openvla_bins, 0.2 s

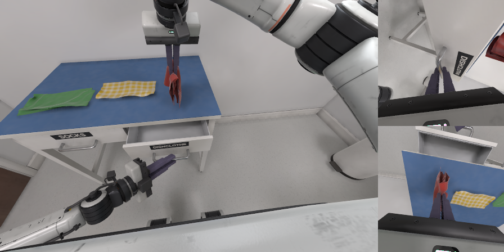R -55 -193 443, -10 29 95, -99 9 -13, 4. L -70 134 517, 65 -29 70, -7 -94 -33, 12. Base. Head -7 52. Camera 1149, 0 -62 -78

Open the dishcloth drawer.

128 128 128 128 128 128 8 130 137 121 128 128 128 12 128 128 128 128 128
